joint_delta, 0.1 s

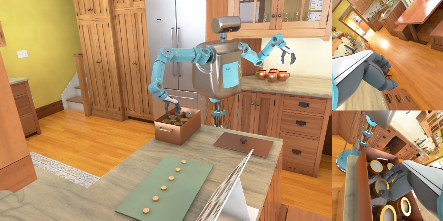R joints 55 110 -101 71 -24 74 47, 127 -626 135, 1 0 -100, 41 91 0, 35, tips 15 22 124, 24 72 125, 6 72 125. L joints -8 61 50 128 69 -103 20, 326 474 323, 0 0 -100, -99 -15 0, 44, tips 15 -18 124, 24 -76 125, 6 -76 126. Torso joints 457. Base. Camera 1279 -1594 735, -73 58 -36, 64 77 -5

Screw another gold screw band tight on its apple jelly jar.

R476441562454384607375501t500501500i499500500m500500500 L499499502501500499499501t500500500i500500500 B500500500
